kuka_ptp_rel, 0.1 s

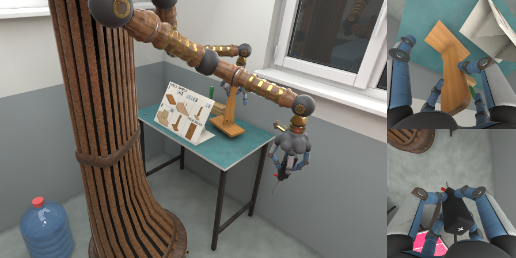R joints -57 60 92 78 -61 -82 -18, 717 -63 269, 0 0 -100, 99 -10 0, 34, tips 0 -28 176, 30 -8 178, 13 26 176, -22 9 175. L joints -75 -46 84 107 41 -104 47, 418 614 284, -12 9 -99, -68 -73 2, 51, tips 0 34 178, 115 0 177, -1 -37 178, -116 0 177. Torso joints 657. Base. Camera 522 -1043 964, -18 85 -50, 97 23 5

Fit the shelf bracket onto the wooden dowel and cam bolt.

R: PTP_REL {A1 -0.06, A2 0.01, A3 0.01, A4 0.11, A5 0.00, A6 -0.03, A7 -0.03}
R: GRIP(19.6)
L: PTP_REL {A1 -0.72, A2 0.32, A3 -0.73, A4 -1.15, A5 -0.54, A6 1.12, A7 0.25}
L: GRIP(36.1)
